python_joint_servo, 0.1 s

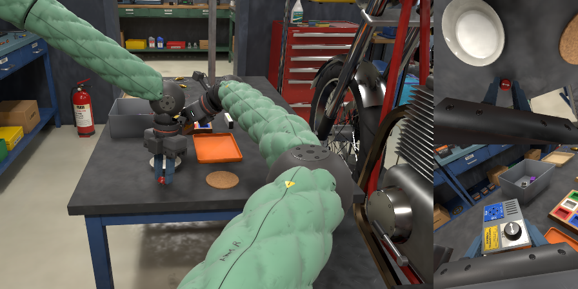R joints 93 -16 -93 49 -38 56 -64, 771 539 109, -32 75 -58, 92 39 0, 70. L joints -33 132 14 116 121 -59 45, 645 421 23, -12 -3 -99, 22 -98 0, 27. Torso joints 497. Camera 217 -294 506, 59 69 -43, 77 -64 2
right.servo_j([1.621, -0.276, -1.631, 0.856, -0.662, 0.971, -1.124])
right.gripper.move(0.070)
left.servo_j([-0.579, 2.311, 0.252, 2.023, 2.104, -1.024, 0.791])
left.gripper.move(0.027)
torso.move(0.497)

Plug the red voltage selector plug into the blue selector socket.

right.servo_j([1.621, -0.274, -1.629, 0.858, -0.661, 0.970, -1.125])
right.gripper.move(0.060)
left.servo_j([-0.578, 2.309, 0.252, 2.022, 2.105, -1.026, 0.789])
left.gripper.move(0.000)
